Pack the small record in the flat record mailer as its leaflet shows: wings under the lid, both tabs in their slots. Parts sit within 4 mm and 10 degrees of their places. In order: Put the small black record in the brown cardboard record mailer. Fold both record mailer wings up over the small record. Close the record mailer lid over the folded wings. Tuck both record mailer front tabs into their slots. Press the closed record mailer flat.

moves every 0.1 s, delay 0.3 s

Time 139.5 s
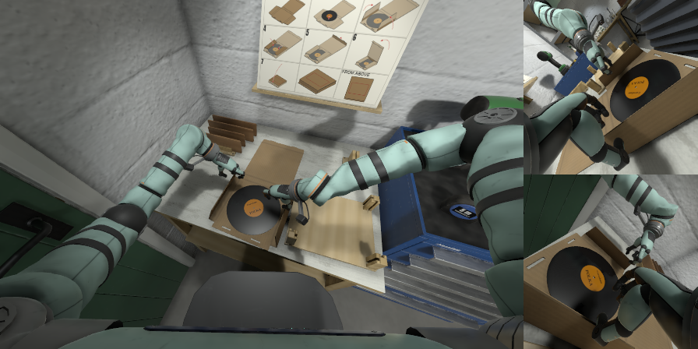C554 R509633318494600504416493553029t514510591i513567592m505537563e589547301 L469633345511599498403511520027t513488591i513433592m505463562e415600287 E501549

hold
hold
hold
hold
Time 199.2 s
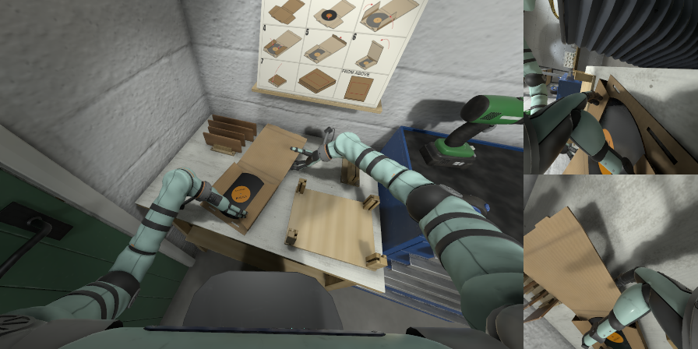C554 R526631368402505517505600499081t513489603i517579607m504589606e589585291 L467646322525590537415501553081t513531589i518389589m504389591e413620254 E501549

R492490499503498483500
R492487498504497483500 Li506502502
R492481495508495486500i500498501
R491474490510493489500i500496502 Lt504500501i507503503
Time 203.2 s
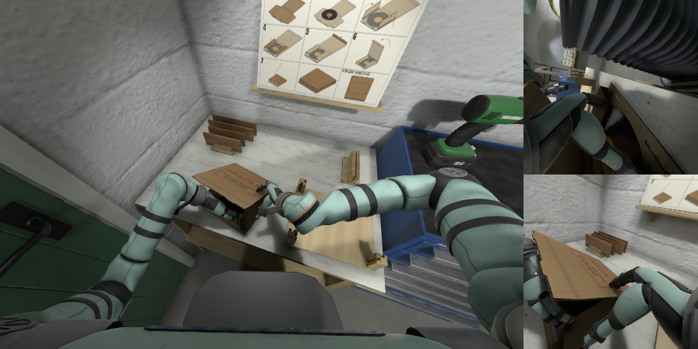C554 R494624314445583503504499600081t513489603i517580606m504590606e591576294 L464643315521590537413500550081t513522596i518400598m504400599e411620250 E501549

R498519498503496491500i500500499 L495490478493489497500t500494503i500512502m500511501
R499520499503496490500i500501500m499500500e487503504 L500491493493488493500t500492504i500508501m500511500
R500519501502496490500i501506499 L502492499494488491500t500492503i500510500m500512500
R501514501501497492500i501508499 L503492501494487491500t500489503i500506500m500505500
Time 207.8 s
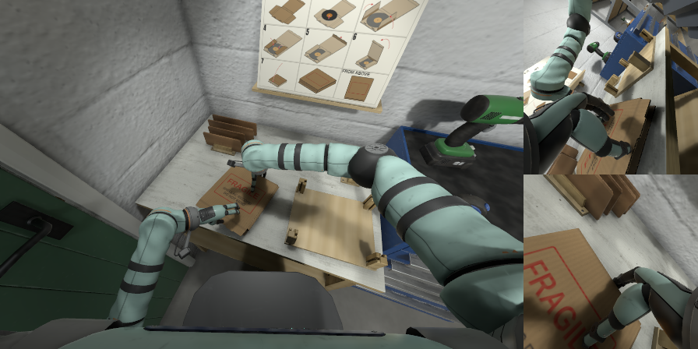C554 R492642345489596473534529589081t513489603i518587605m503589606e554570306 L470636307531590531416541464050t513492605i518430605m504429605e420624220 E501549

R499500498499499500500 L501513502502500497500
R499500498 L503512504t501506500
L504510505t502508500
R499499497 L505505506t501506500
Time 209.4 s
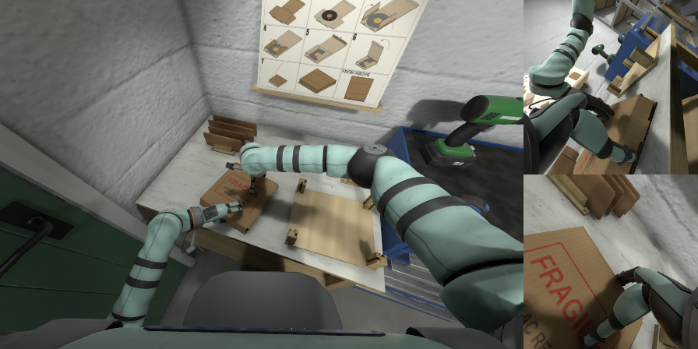C554 R492642344490596474535528590081t513489603i518595602m503592605e554571306 L472640312538586533419548466060t516502604i518430605m504429605e418624222 E501549

Ri500485505 Lt491477499
Ri501483506m501494501 L504500503t490476499
Ri501481506 Lt490475498
R497500494i501481506m501493501 Lt490473498
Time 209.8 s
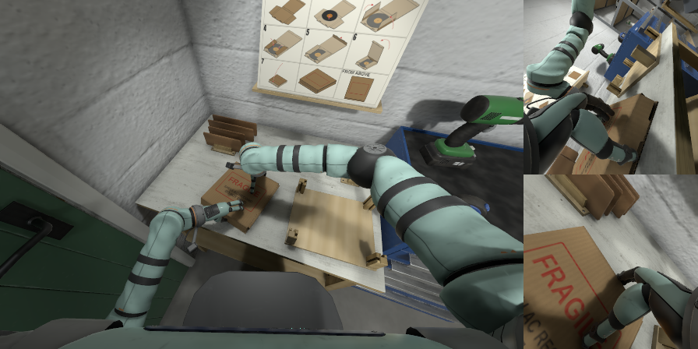C554 R492642345491596475535527590081t513489603i517597601m503593604e554570306 L473640313537587533419548466059t517501604i518430605m504429605e419624223 E501549

Ri501480506 Lt490473497
Ri501481506m501494501 Lt491474497
Ri501482505 Lt493478496
Ri501481505m500496501
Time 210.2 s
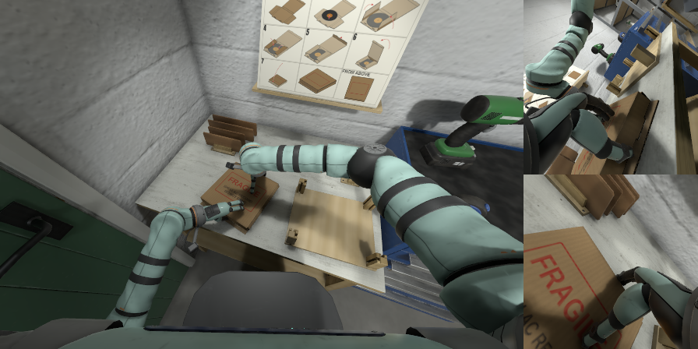C554 R492642344491596475535527590081t513489603i517593603m503590605e554570306 L473640313538587533419548466053t513495604i518430605m504429605e419624223 E501549

hold
Rm500497501 Lt493482497
Rt500501500 Lt493484497
Ri501481505 Lt493485498
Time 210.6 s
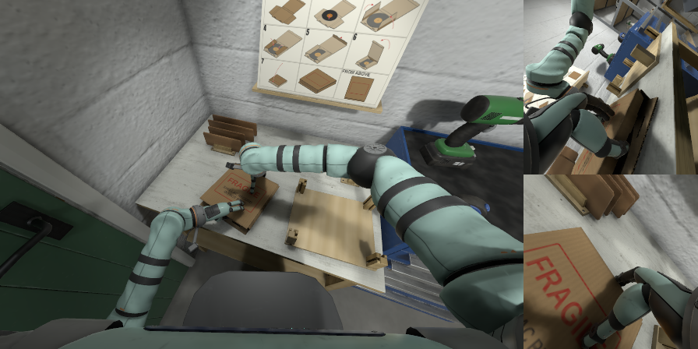C554 R492642344491596475535527590081t513489603i518590604m504589605e554570306 L473640313538586533419549466046t512489604i518430605m504429605e419624223 E501549

R497500494501499501500t500502501 L502499502
R497501493503499500500 L502502501t493486498
R497502493504499499500t500501500m500499500 L502504500t494485498
R497502494503499499500m500501500 L502502500t494485498
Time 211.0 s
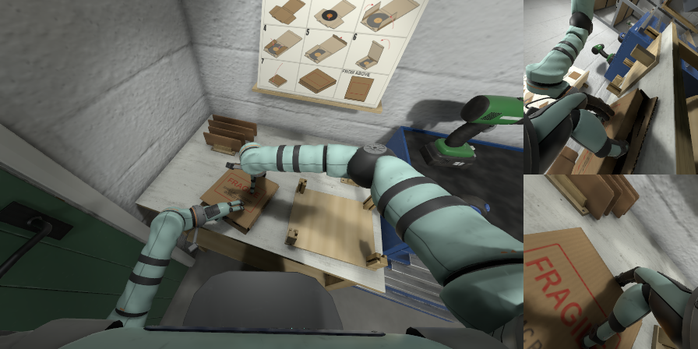C554 R492642344491596475535526590081t513489603i518589604m504588606e554570306 L473640313538586533419549466047t512489604i518430605m504429605e419624223 E501549

R497502495502499499500m500502500 L502502500
R498501496i501485503m500503499 L502501500t496489499
R498501497t500503501i501486503 L501500499t497491499
R499501497 L500500499t498493499
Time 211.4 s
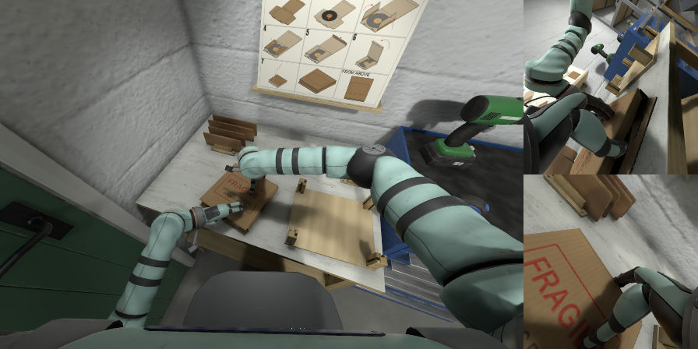C554 R492643344492598480536521591081t513488602i518587605m504587606e554571306 L473642312538586534419548466045t510487604i518430605m504429605e419624223 E501549

R499501497t500505502i501489503 L500499498t498494500
R499501497 L499499497t499496500
R499501497t500507502i501493502 L499498496t500498500
R500501498t500508502i500494501 L498498494t500499500
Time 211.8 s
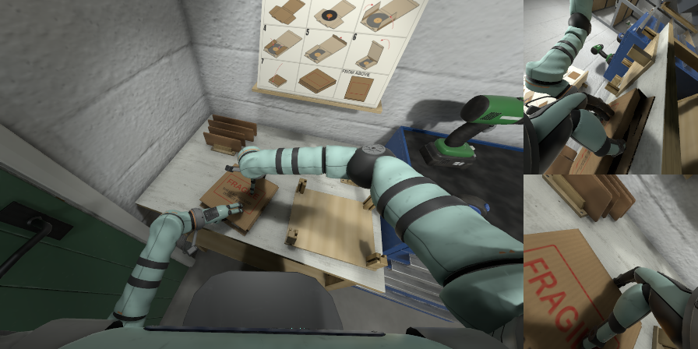C554 R492643345493598480536521591081t513486602i518584606m504589605e554571306 L472642311538586534419549466043t509485604i518429605m504429605e418624221 E501549

Ri500495501 L497498493t501500500i500501500
R500501499t500510503i500497501 L496498492t501501500
Ri500498500 L496498493t501502500i500502500
Rt501510502i501500500 Lt501503500i500501500
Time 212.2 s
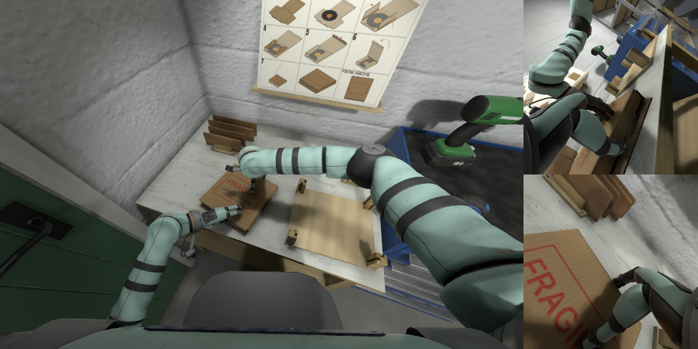C554 R492643345493598480536521591081t513486602i518582606m504590605e554571306 L471642309538586534420549467044t510486604i518428605m504429605e418624220 E501549

Ri501502499 Lt501503500
Rt501511502i500502499 Lt501503500i500499500
R501501499t501508502i500503499 Lt501503500
Rt500506501i500503499
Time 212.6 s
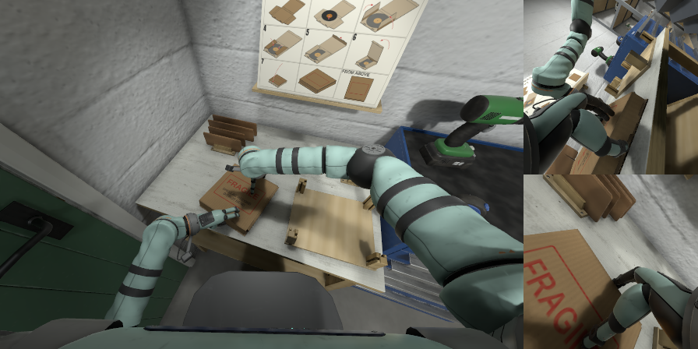C554 R492643345493598480535521591081t513488603i518583606m504590605e554571306 L470642308539586534420549467046t511488604i518430605m504429605e416623217 E501549

Rt500505500i500504499
Rt500503500
Ri501504499
Rt501503500i500502499
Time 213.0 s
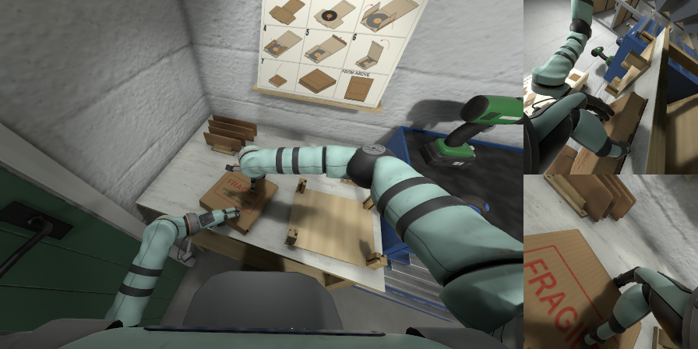C554 R492642345492598480535522591081t513491603i518585605m504590605e554571306 L470642308539586534420549467049t512491604i518429605m504429605e416623218 E501549

hold
hold
hold
Ri500503499
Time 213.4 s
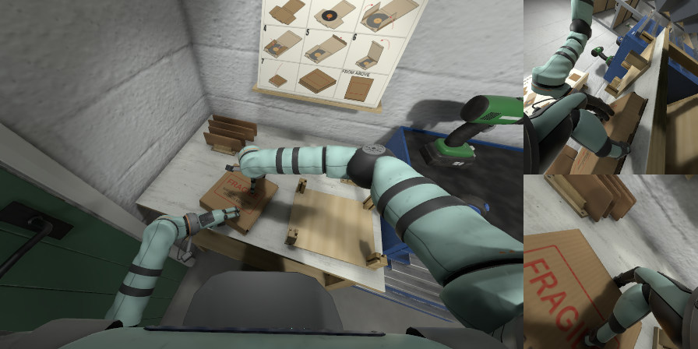C554 R492643345492598480535522591081t512491602i518588605m504590605e554571306 L470642308539586534420549467049t512491604i518429605m504429605e416623218 E501549

Rt501503501
Ri500503499
Ri500501500
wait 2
Rt502504501
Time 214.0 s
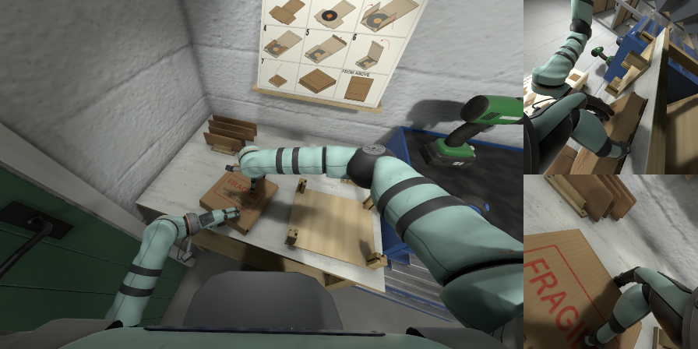C554 R492643345492598480535522591081t513490602i518589604m504590605e554571306 L470642308539586534420549467049t512491604i518429605m504429605e416623218 E501549

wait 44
Rt502503500
hold
hold
Rt502503501
hold
hold
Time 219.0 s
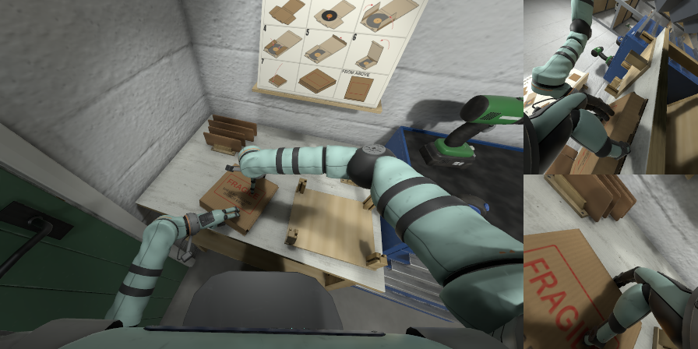C554 R492643345492598480535522591081t513491602i518589604m504590605e554571306 L470642308539586534420549467049t512491604i518429605m504429605e416623218 E501549

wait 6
R500500498499499501500 L502499500
R499499497497499501500 L503499501500499500500
R498498497496500502500 L503498502e507502501
R498497496495500502500t501502500 L503497502
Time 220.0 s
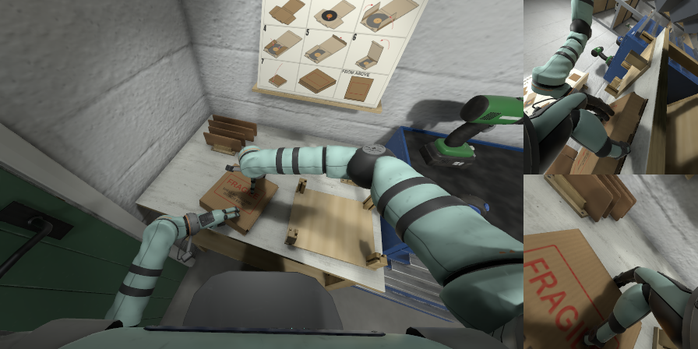C554 R492643345492598480535522591081t513491603i518589604m504590605e554571306 L470642308539586534420549467049t512491604i518429605m504429605e416623218 E501549

Rt500500501 L503496502t500499500
R499499497t499497500 L503495502
R499499497t498496500i500496501 L503495502t498496500
Ri500495502 L502495502
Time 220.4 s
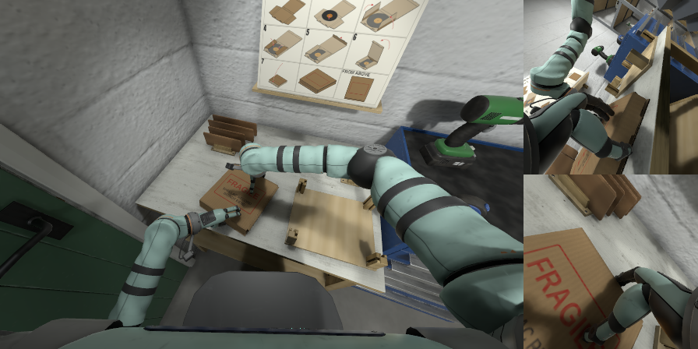C554 R492642344490596473534528590081t515493603i518591603m504590605e554571306 L471642308538586534420549466052t514494604i518429605m504429605e418623218 E501549

L502497502t498495500
R500499497502500500500i501494502m500499501 L503499503t498494500
R500500497 L503500503t497494500
R499500497501499500500i501493502 L502500502t497493500
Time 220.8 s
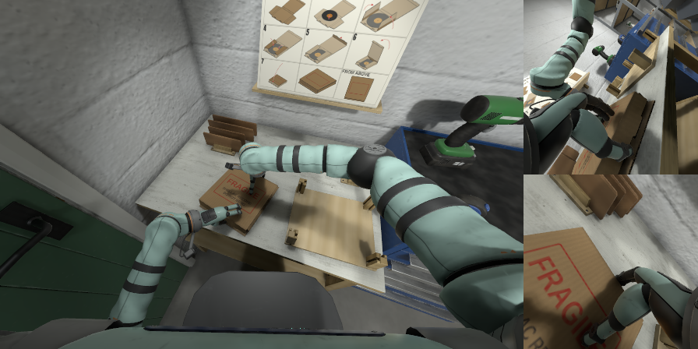C554 R491642343490596473534529590081t513490603i517592603m504590605e554571306 L471640309538586534420549466053t514495604i518429605m504429605e418624219 E501549

hold
Ri500493503 Lt496492500
hold
Lt496492500
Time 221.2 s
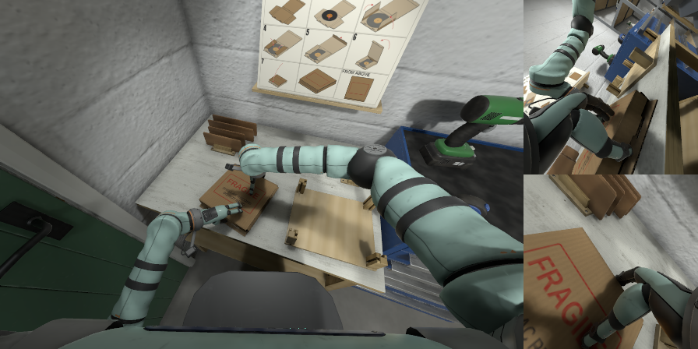C554 R491642343490596475534527590081t513489603i518591603m504590605e554571306 L472640310538586534420549466053t514495604i518429605m504429605e419624220 E501549

Ri501491503
Lt496492499
Rt500502501i501491503
hold
